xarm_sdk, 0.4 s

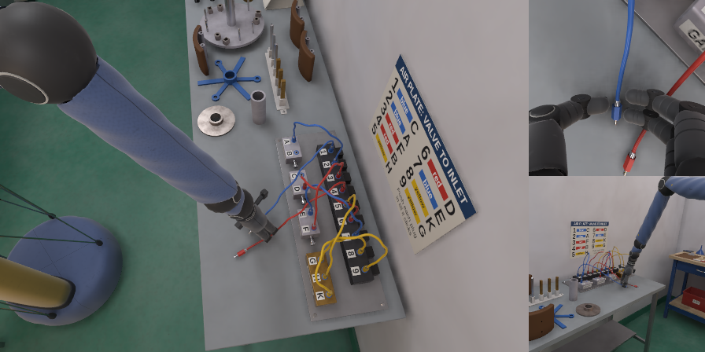R 118 -1037 13, 18 -12 -98, -56 -83 0, 20, tips 0 -22 159, 15 21 160, -15 21 161. Base. Camera -246 -1127 1041, 46 8 -88, 14 -99 -1
arm.set_servo_cartesian([118.0, -1036.7, 12.5, -179.9, -12.2, -34.3])
arm.set_gripper_position(112)
arm.move_thumb(0.0, -21.8, 158.7)
arm.move_index(15.2, 20.7, 159.9)
arm.move_middle(-15.2, 20.6, 160.6)
base.move(0.0, 0.0, 0.0)

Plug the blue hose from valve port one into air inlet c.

arm.set_servo_cartesian([119.1, -1038.4, 3.8, -180.0, -12.4, -34.3])
arm.set_gripper_position(113)
arm.move_thumb(0.0, -21.8, 158.8)
arm.move_index(15.2, 20.8, 159.6)
arm.move_middle(-15.2, 21.4, 159.9)
